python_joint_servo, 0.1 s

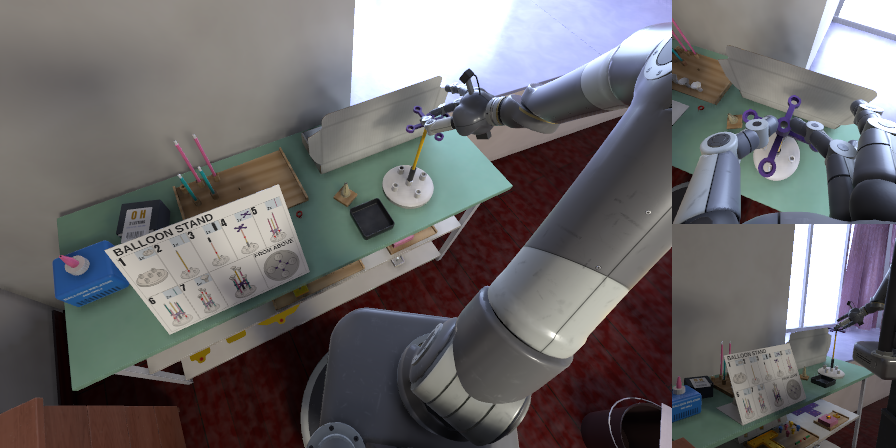R joints 33 34 17 108 -98 -47 154, 697 -4 324, 52 59 -62, 77 -63 4, 13, tips 0 -20 175, 30 95 176, 0 17 177, -30 105 172. Torso joints 866. Camera 5 165 938, 48 6 -87, 12 -99 0
arm.servo_j([0.573, 0.595, 0.302, 1.887, -1.704, -0.824, 2.683])
arm.gripper.move(0.013)
arm.move_thumb(0.000, -0.020, 0.175)
arm.move_index(0.030, 0.095, 0.176)
arm.move_middle(0.000, 0.017, 0.177)
arm.move_ring(-0.030, 0.105, 0.172)
torso.move(0.866)

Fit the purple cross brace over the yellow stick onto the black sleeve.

arm.servo_j([0.574, 0.603, 0.302, 1.889, -1.697, -0.818, 2.666])
arm.gripper.move(0.000)
arm.move_thumb(0.000, 0.005, 0.162)
arm.move_index(0.030, 0.096, 0.176)
arm.move_middle(0.000, -0.021, 0.156)
arm.move_ring(-0.030, 0.108, 0.170)
